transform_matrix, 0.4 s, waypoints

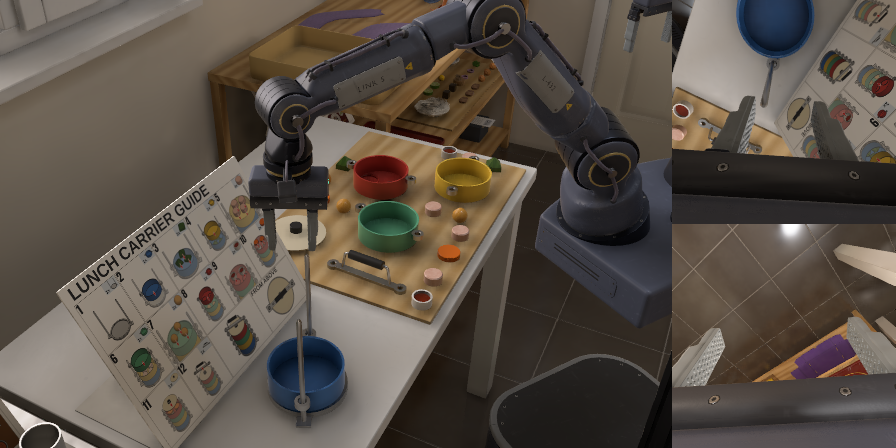R 403 -305 279, 0 0 -100, 0 100 0, 110. L 143 731 253, 0 0 -100, 52 85 0, 49. Base. Camera -680 1099 918, 72 -39 -58, -48 -88 -1
right matrix: -1.000 0.000 -0.002 0.403 0.000 1.000 -0.001 -0.305 0.002 -0.001 -1.000 0.279; gripper: 0.110
left matrix: -0.854 0.521 -0.001 0.143 0.521 0.854 0.003 0.731 0.003 0.002 -1.000 0.253; gripper: 0.049
base: 0.000 0.000 0.000

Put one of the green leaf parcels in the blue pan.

right matrix: -1.000 0.000 -0.002 0.403 0.000 1.000 0.000 -0.306 0.002 0.000 -1.000 0.279
left matrix: -0.853 0.521 -0.004 0.208 0.521 0.853 -0.002 0.597 0.002 -0.004 -1.000 0.270
